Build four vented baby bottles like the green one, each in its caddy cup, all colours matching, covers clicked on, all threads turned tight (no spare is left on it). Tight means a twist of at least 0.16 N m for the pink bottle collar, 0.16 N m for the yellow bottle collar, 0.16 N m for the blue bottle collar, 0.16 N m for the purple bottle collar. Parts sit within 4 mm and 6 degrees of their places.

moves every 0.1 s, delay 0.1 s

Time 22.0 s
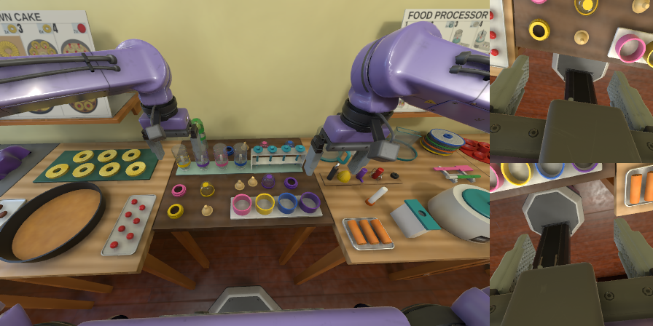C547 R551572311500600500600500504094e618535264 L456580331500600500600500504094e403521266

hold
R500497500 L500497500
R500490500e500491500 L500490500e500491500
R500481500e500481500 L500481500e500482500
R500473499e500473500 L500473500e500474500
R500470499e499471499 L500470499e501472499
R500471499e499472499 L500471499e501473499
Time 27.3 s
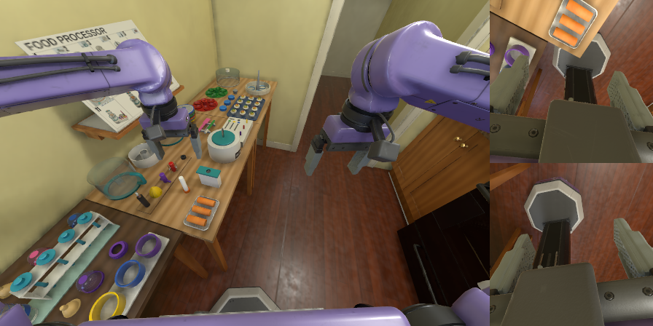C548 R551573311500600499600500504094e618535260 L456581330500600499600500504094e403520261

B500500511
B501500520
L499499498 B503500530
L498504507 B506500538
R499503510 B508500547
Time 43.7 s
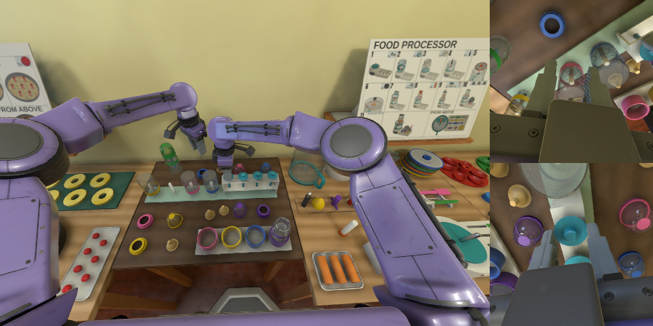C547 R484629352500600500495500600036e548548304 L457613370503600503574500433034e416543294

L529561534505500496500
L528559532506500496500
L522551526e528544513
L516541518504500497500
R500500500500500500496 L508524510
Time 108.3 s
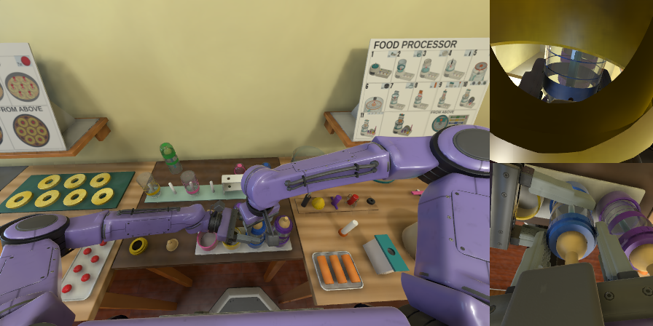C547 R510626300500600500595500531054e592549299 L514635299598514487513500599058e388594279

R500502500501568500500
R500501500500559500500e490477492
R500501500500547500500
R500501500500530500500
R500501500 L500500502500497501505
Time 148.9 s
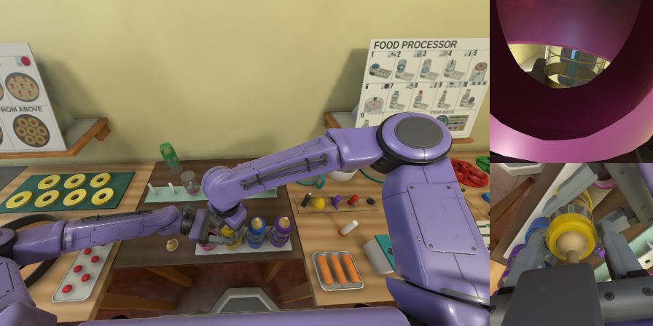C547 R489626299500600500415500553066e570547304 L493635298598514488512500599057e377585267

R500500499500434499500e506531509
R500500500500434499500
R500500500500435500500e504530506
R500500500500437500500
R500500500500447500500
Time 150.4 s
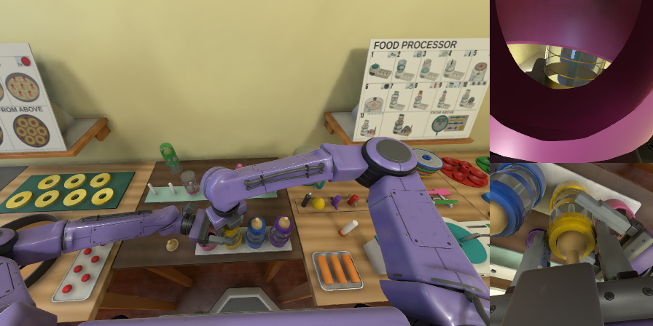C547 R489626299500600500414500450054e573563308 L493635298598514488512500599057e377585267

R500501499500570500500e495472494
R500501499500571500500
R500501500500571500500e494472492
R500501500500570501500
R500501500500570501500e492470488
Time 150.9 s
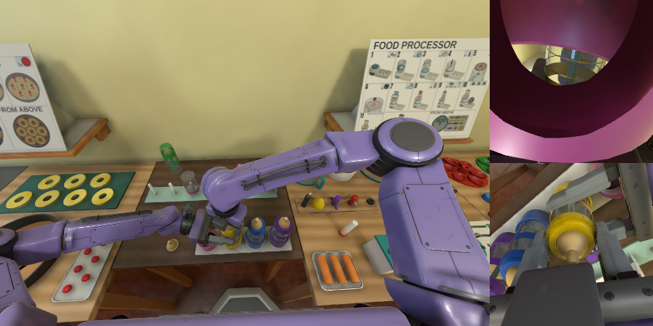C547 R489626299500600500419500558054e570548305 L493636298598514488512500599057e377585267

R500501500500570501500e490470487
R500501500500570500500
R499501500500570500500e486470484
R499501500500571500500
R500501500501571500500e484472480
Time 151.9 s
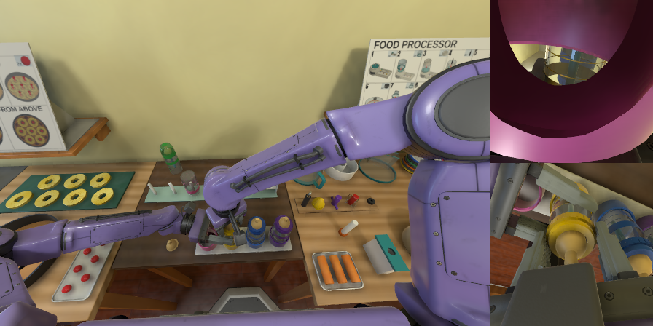C547 R489626299500600500587500549054e558524289 L493635299598514488512500599057e377585267

R500501500501570500500
R500501500501570500500e474482470
R500501500501570500500
R500501501500569500500
R501501501500559500500e483493481
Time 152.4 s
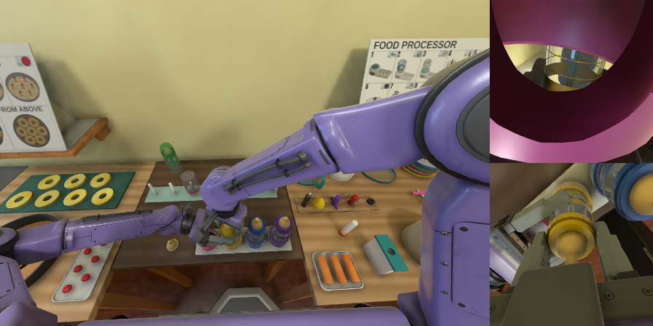C547 R489626299500600500581500441055e545514274 L493635298598514486514500599058e377585268

R500501501500548500500
R500501500500529500500
hold
hold
hold
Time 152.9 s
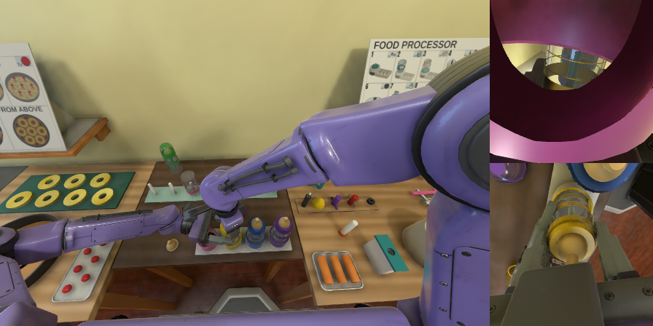C547 R489627299500600500549500413054e542513271 L493635298598514487513500599057e377585268

R501501499500501500514 L500500500500499500523
hold
L500500500
hold
R500497500500499500500 L497499501
R500482500500498500500e512495497 L484498502
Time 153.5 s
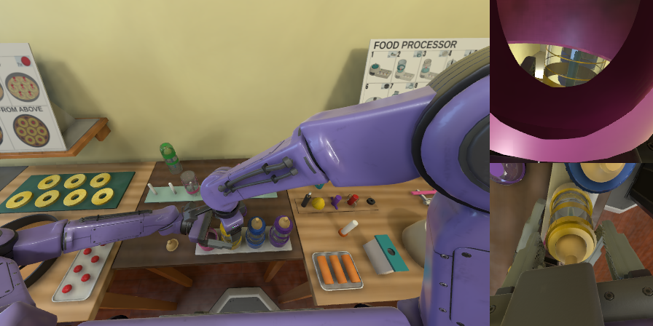C547 R490627299500600500548500412068e542513271 L493635298598514488512500599080e377585267

R498465501501494501500e522491494 L468494505502500500500
R492449508503478502500 L451486509516501497500
R483444517505460502500 L441476512533503495500
R469460535506446502500 L440469515552504492500
R456482550507441501500e496529545 L444465516564505491500
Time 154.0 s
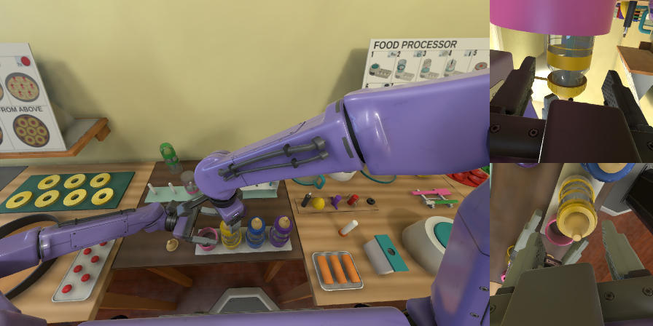C547 R487612301498600503566504425068e551510270 L478631301599513489513485598080e371582257

R448505561508443500500e479542553 L449463518571505491500
R448514560508449500500e474548550 L454464517569504492500
R463513542506465500500e485544541 L468474512549503494500
R481507520e502537534
Re515532529 L497495500507501499500
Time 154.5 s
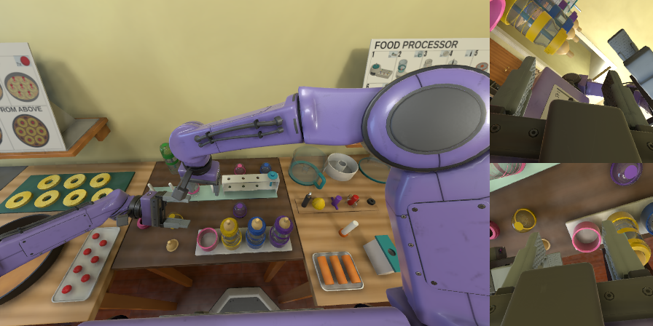C547 R468610323493599509600508494068e546526288 L457617307599510495511411544080e368578241

Re518531527
R501501500501500501500e517534525
R494503507502495500508e508538523 L496496502507500499505
R477508525504480499500e488545519 L481485507529501497500
R460514544507465499500e464551514 L466472512552501495500
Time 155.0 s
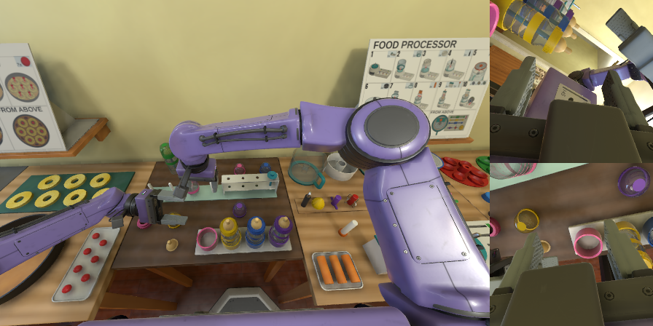C547 R466611325491599511600509500076e551540300 L456615308599509495511408537082e367578241

R448519557510454498500e447553504 L455464516567501495500
R448522557511454498500e440553495 L452462516572501495500
R458522545509462498500e446544488 L452462516573500496500
R473520530507474498500e459533487 L454462516573500497500
R486513515 L455461516572499498500
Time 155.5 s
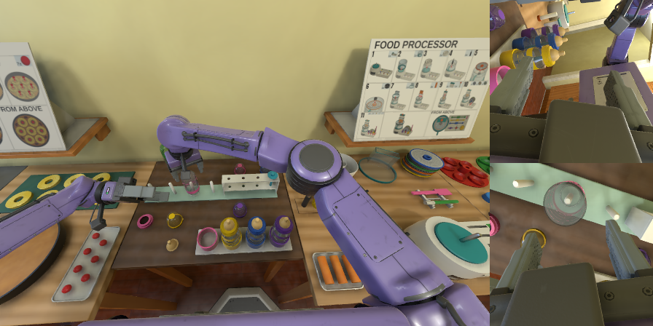C547 R447619347487598515581502558076e529565300 L437600314600505501504420440085e367576234

R494505506503494500500 L458463515568499498500
L464469513557498499500
L473478509543499499500
L485488505524499500500
hold
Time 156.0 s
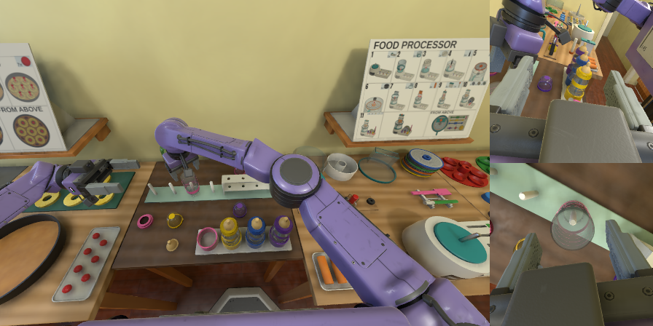C547 R444622349486597517576500565076e526567299 L421587320600501505505490401085e367575234

R501500500 L500498500502500500500
hold
hold
R500512501
R500524501
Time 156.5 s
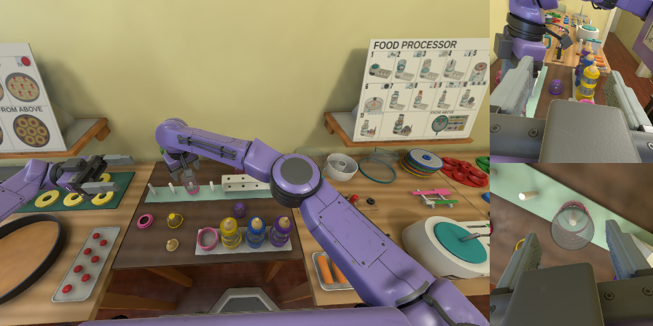C547 R444622350486597517576500565076e526567299 L419586320600500505505500400085e367575234

R500533500
R500530500500500501500
R500520499
R500509500500500501478 L501500500
hold
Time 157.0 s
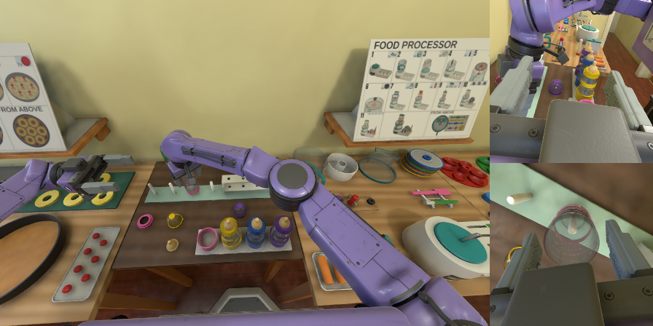C547 R444633350485597517576500565076e526571300 L419586320600500505505499400085e367575234

hold
hold
R500497500
R500484500500500500496
R501467500
R501447500500501501500e503478500
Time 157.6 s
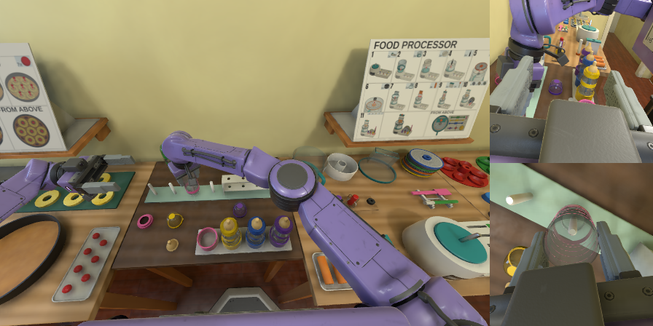C547 R444632350485597517576500565057e526571300 L419586320600500505505499400085e367575234

R501436499500501504500e510473502
R506442496500501512500e537475514
R513457492500500520500
R522471489500500527500
R531477484499500533500
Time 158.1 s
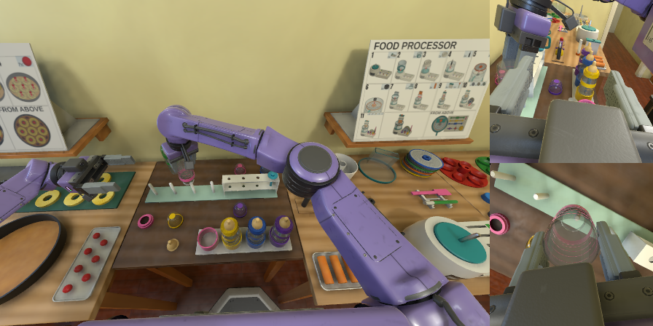C547 R447608348471594518576511564057e544560306 L419586321600500505505499400085e367575235

R537480479499501537500e608519511 L506499501
R541481475498500539500e607532500 L517499500
R543481473498500540500e600544488 L533499501
R545480474498499540500e593549475 L551500502e500499502
R546480475498499540500e584553465 L564500503
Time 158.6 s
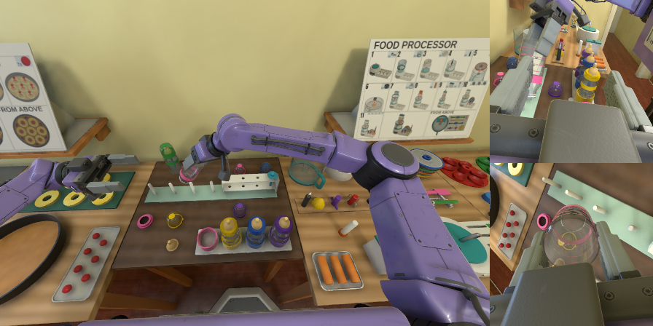C547 R460600340430569518562547563057e580568308 L424586321600500505505500400085e367575235

R546480475498498541500e573555456 L570500503
R546480475498498540500e561558449 L571499503
R544481476498498538500e548561445 L567500503
R542482479498499535500e533563444 L563501502
R537484483498499530500e519559448 L563500503
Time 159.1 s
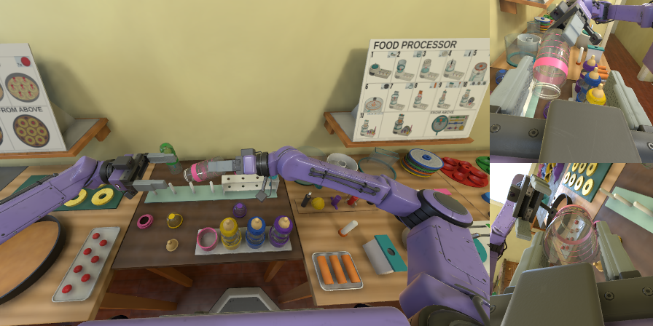C547 R480591330403519514524575562057e610591290 L453585322600500505505500400085e367575242

R531487486499499525500e508554453 L565500503
R520492491500499517500e501539467 L559500503e510502534
R511497496 L547500502500499500500
L528500501
L512500501
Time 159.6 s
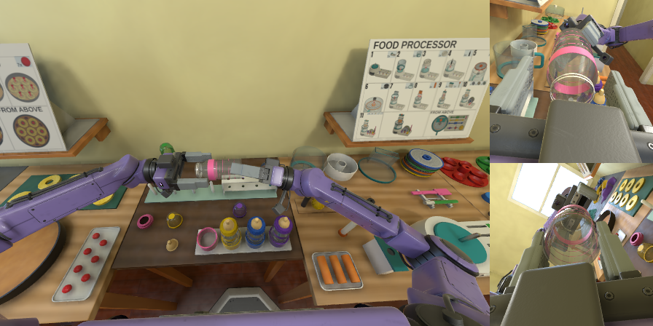C547 R492586324402487513497579561057e615610272 L478585323600500505505500400085e371575256

L503500500
hold
hold
R500500500 L500500500500500500469
hold
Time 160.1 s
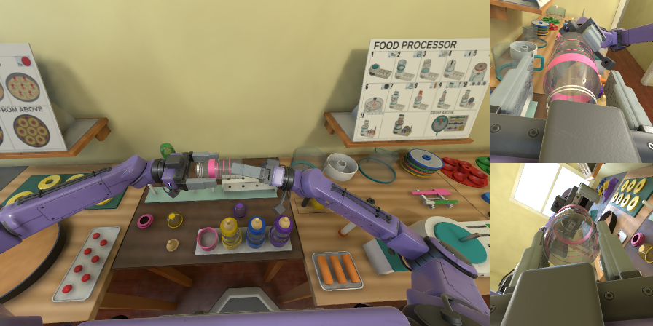C547 R492586324402486513497579561057e615610272 L482585324600500505505500400085e372575259

hold
hold
R500500499500500500519
L500500500500500500496
L500500500500500500505
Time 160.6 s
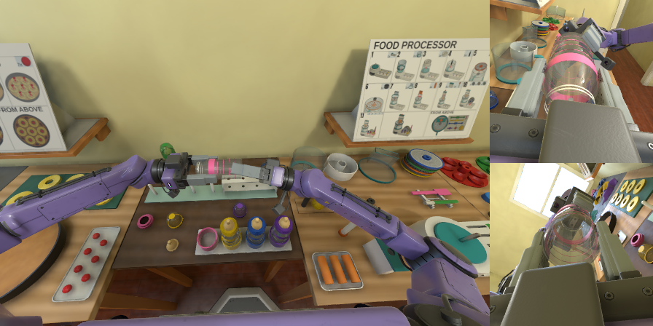C547 R492586324402486513497579561059e615610272 L482586324600500505505500400058e372575258

hold
R501500500
R512502498
R526504497e518489481 L500499500
R535512501499499490500e530462485 L495497498500500503500
R536520510498499478500e532438496 L488495495500500507500
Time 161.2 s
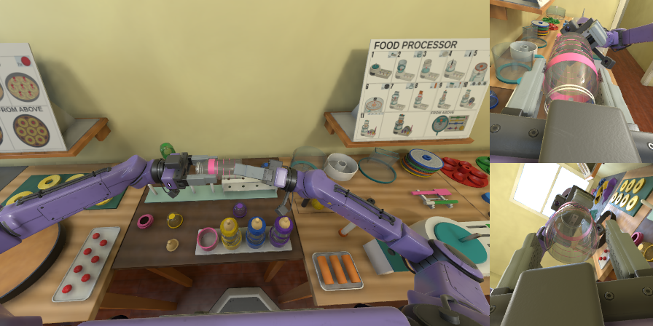C547 R496586324402487513497579561076e618610269 L482586324600500505505500400058e372575258

R530525519497499467500e523433508 L487499489499500517500
R524527524496500463500e509446515 L489508484499500527500
R520527525496500461500e498461521 L493516480498500535500
R520528525496500461460 L494520479498500538500
R521527526496500460500 L494520479498500539500
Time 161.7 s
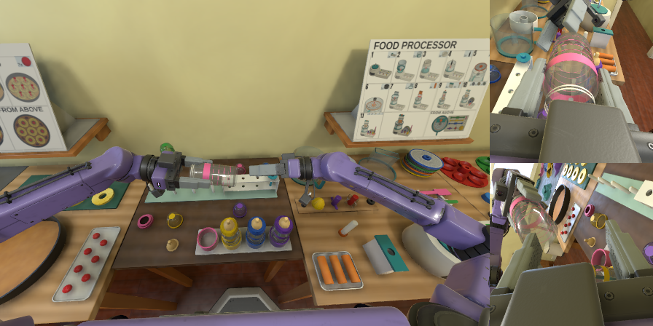C547 R509598331407534511534574558075e625585274 L478588318594533505505500400058e370569252

R522526526496500460500 L493520479498500540500
R522524525496500460500 L492519479498500540500
R522524524496500461500e472477536 L490519479498500540500
R522523524496500461500 L490518478498500539500
R523523523495499461500 L489518478498500539500
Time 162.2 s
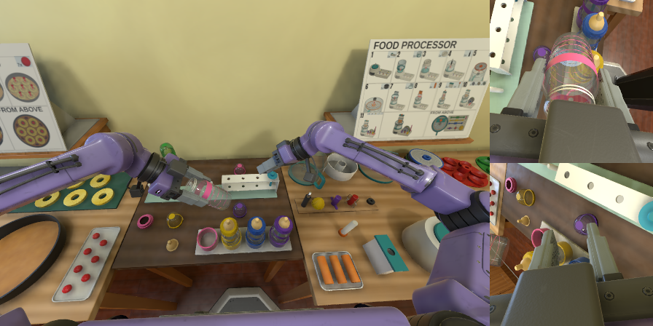C547 R517608341437577508567550555036e617576285 L475596309565576503505500400058e373560257

R523521523495499461500e458476534 L489522478498500539500
R523521522495498462500e455479531 L489529478498500539500e536458532
R519521518496499468500 L491544481498500533500e536470534
R514521513497499477500 L493558486499500525500e533487536
R507516507498499487500 L496561492499500514500
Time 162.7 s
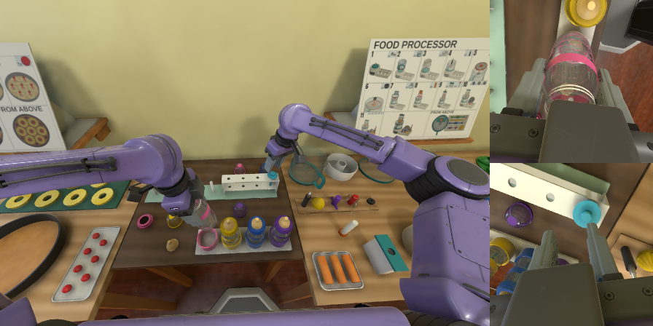C547 R527617352488599501584510554036e600566299 L470607300513599501505500400058e385542269

R502509502499499494500 L498552495
L500532498
hold
R499500499 L500503499
hold
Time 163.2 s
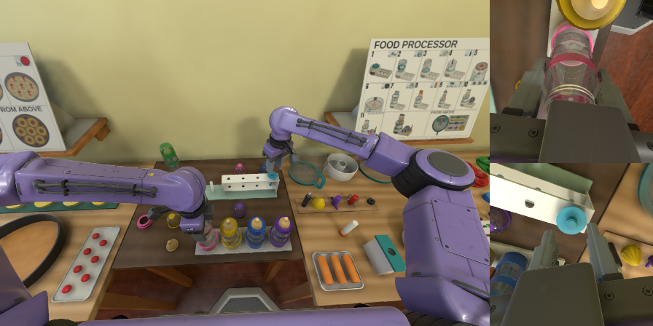C547 R529621353500600499584500554036e595565302 L469626298500600500505500400058e392544278

hold
R500510501 L500513500
R500519501501500500500 L500525500501500501500
R500525500 L500533499e505514514
R500523501 L500530500
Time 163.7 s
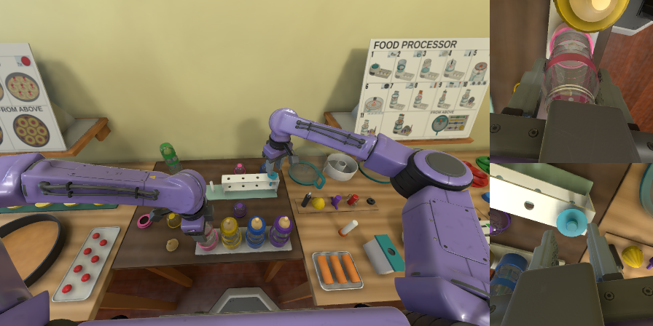C547 R529625354500600500584500554036e595568302 L469632298500600500505500400058e393546281

R501515500 L500520499
R500507500500500500476 L500509499500500500517
R500501499
hold
L500500500
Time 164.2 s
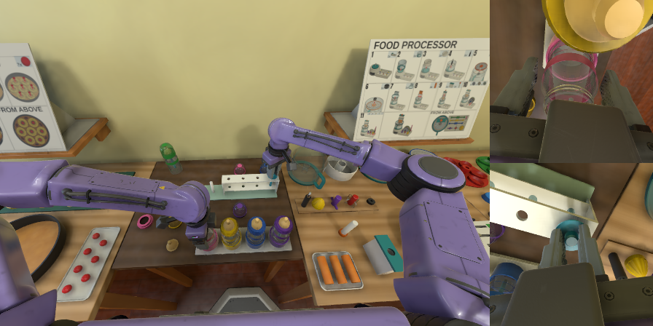C547 R529630354500600500584500554015e595569302 L469638298500600501505501400075e394549283

R500497500 L500498501
R500484500500500500496e501496499 L500485501
R500466500e501487498 L497468500500499500500
R500445500e498476498 L482455500500494500500
R500430499e495466497 L463450498500489500500
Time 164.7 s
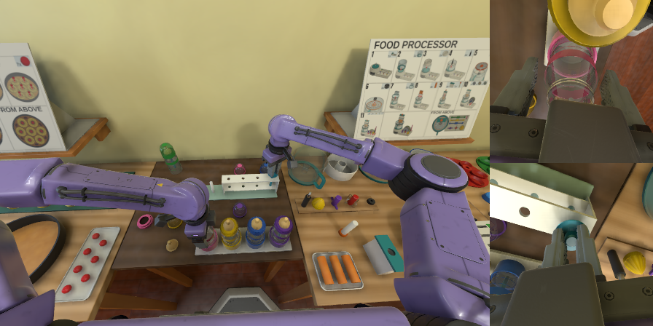C547 R529626353500600500584500554015e595568301 L468634298500600501505501400075e393547281

R497423496e492461496 L445453498500484500500
R491422492e489460495 L435458496500481500500
R478431481e484462496 L431462496499480500500
R467443470 L430464494499479500460
R454461459 L430465494499480501500
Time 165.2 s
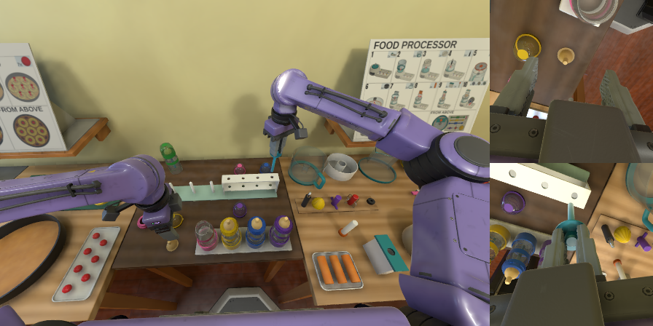C547 R527594351500600500584500554015e592552300 L447614297500600501527501404075e375550255

R447475452 L432466494499480501500
R443485448e472477499 L442472494499483501500
R442489447e469481500 L455478496499487501500
R442491447e465482499 L474488498
R442491447e460481497 L488494500499496502500
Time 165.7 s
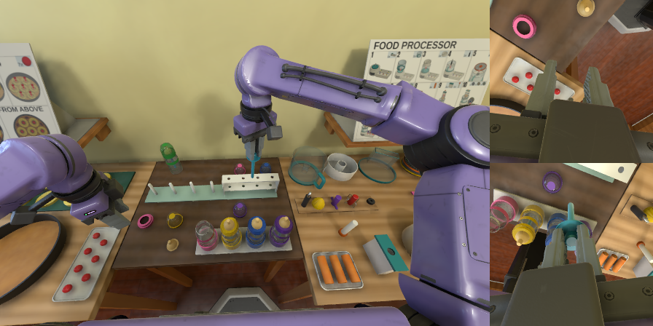C547 R505582331501600501584499554015e581540299 L421601295501600501552500414035e367573236

R442492446e457481495
R442494446e454483494 L499499499500499501500
R443505448e454489494
R447519452e456498497
R460541464e466511504
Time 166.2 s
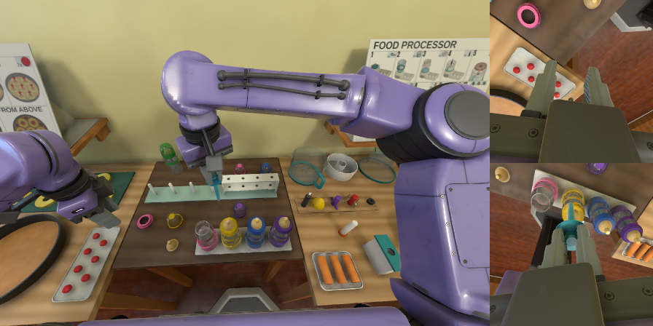C547 R480580308501600500584499554015e562532297 L417599294500600500555500416035e367575235

R474560478e477522512 L501500501
R489574491e488531517
R496577497e494533518
R500566500e497531516
R500551500e497525512
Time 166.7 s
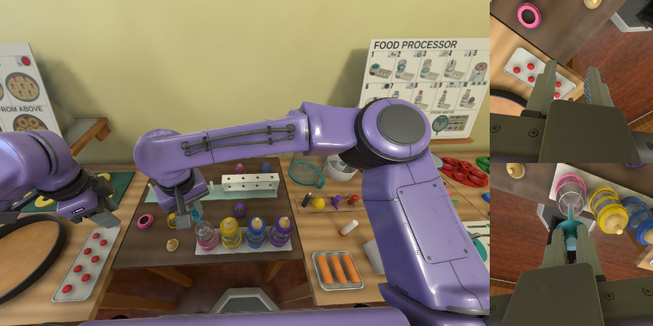C547 R468604298501600500584499554015e551540300 L418599294500600500555500416035e367574235

R500529500
hold
R501503500
hold
hold
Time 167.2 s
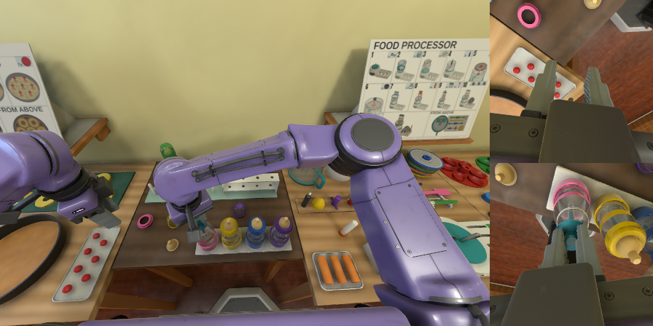C547 R468618298500600500584500554015e551547304 L418599294500600500555500416035e367575235

R501507500 L500500500
R501513500
R501517500
R500514500
R500509500
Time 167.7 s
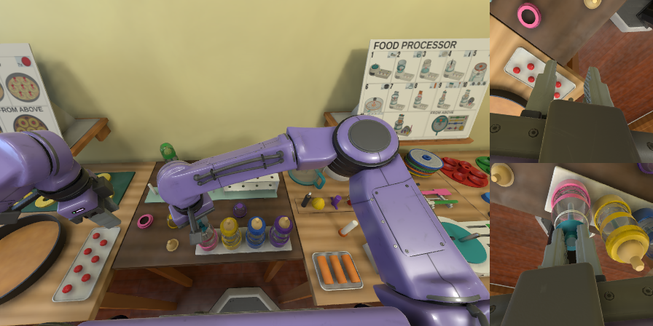C547 R469621298500600500584500554015e550548304 L418599294500600500555500416035e367575235

R500504500500500500517 L501502500
L505511502
L510524504499500501500
R501500500 L517541505499500502500
L522553506498500503500
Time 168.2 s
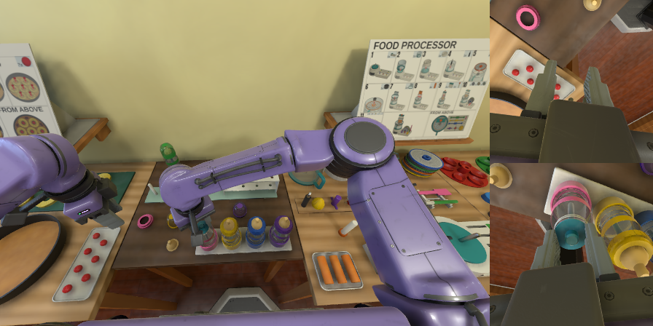C547 R468623298500600500584500554032e550549304 L420604295499600500555500416035e367573236

L526560505e502482518
R500498500500498500500 L527562504499500502500e505477526
R500489500500490500500 L528562502499500502500e507479534
R501478501500478500500e506503502 L526560500499501502500
R506473502500460500500e513508505 L521551496
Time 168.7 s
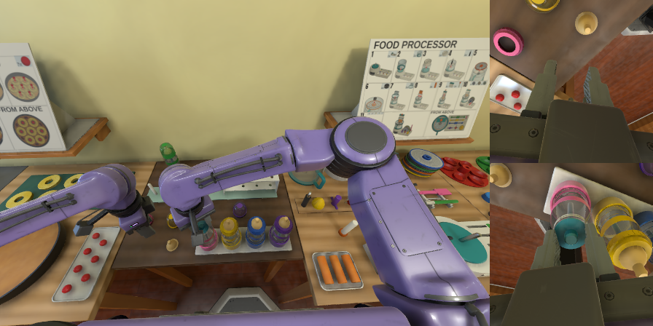C547 R469622298500600500582500557032e550549304 L429627297495600497555500416035e368565244

R513475503499446500500e518515508 L515538493
R520480505500437500500e524520509 L508522493
R525484506500434500538e527523509
R529487508500433500500e529526508
R531488509500433500500e529526506
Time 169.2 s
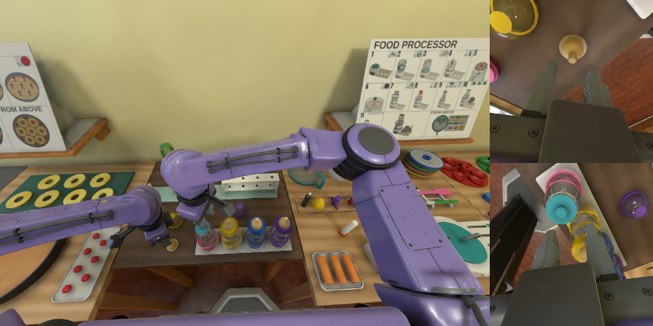C547 R474612299499600500520500598032e558555307 L435643295494600496554500416035e371562254

R533490509500434500500e529527504
R533490509501434499500e527527502
R533490508501434499500e526529501
R532489508501433499500e525526499
R532489508500433499500e523524498
